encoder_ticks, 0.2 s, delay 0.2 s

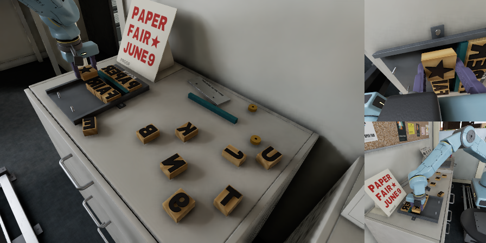R joints -36 55 13 72 -30 64 -56, 526 432 50, 0 0 -100, 100 1 0, 49. Torso joints 411. Base. Camera 305 -266 434, 53 52 -67, 71 -70 2
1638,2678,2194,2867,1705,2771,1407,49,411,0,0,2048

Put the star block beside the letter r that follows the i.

1635,2686,2192,2867,1706,2756,1416,40,411,0,0,2048
